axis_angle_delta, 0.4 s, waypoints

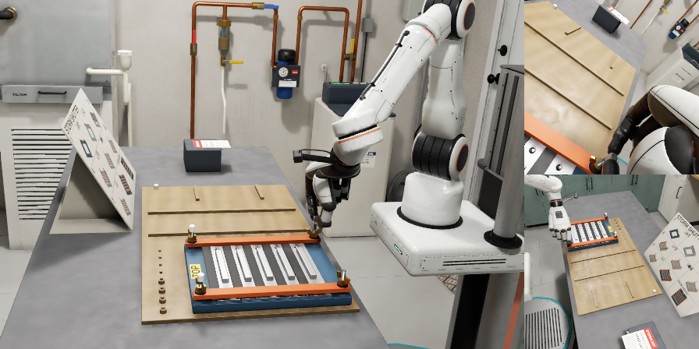R 414 149 80, 0 -1 -100, 0 -100 1, 0, tips 24 52 154, 26 80 155, 9 64 89, -15 61 79, -31 59 72. Base. Camera 796 1361 645, -19 -92 -34, -98 18 5

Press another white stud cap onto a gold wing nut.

position: 0.0 -0.3 -0.9; rotation: 0.19 -0.23 -0.95 0.5; gripper: 0.0; thumb: 0.1 0.8 -0.3; index: 0.2 -0.9 -0.5; middle: 0.0 -0.1 0.0; ring: 0.0 0.0 0.0; little: 0.1 0.0 0.0
base: 0.1 -0.1 0.0
